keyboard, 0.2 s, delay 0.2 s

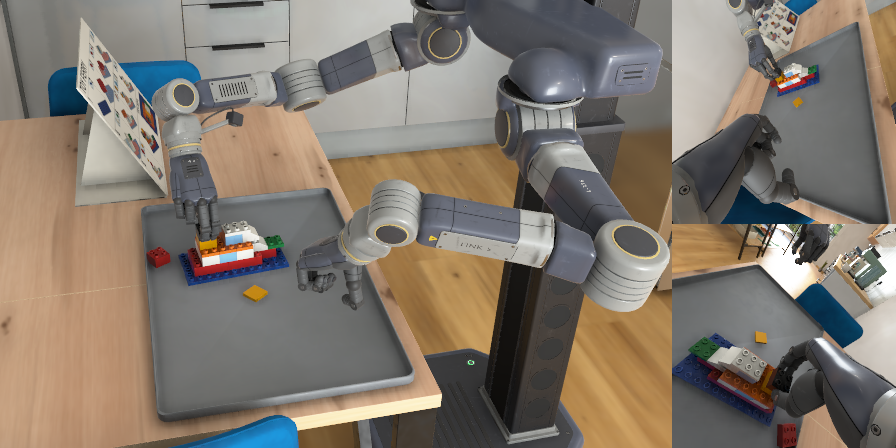R -221 817 1248, 0 100 -1, 36 -1 -93, 25, tips 15 27 123, 23 67 125, 6 67 124, -10 43 56, -22 42 51. L 10 765 983, -1 100 0, 76 0 -65, 26, tips 16 -19 106, 16 -75 107, 7 -43 74, -10 -40 66, -21 -40 59. Base. Camera 907, 1 54 84, 100 -2 0

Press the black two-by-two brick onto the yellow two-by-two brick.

R> r6 x15 thumb -1 -7 5 index 1 4 2 middle 0 4 3 L> x1
